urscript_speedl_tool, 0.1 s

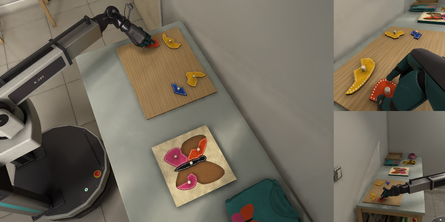R -117 993 928, 56 76 32, 51 -1 -86, 15, tips 15 24 122, 15 71 123, 7 36 87, -9 32 78, -18 33 70. Camera 1037, -3 89 45, 100 3 0

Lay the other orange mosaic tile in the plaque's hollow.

speedl(in_tool([0.003, 0.005, 0.001, -0.02, 0.01, -0.01]), a=5)
rq_move(214)
set_thumb([0.000, 0.000, 0.000])
set_index([0.000, 0.000, 0.000])
set_middle([0.000, 0.000, 0.000])
set_ring([0.000, 0.000, 0.000])
set_little([0.000, 0.000, 0.000])
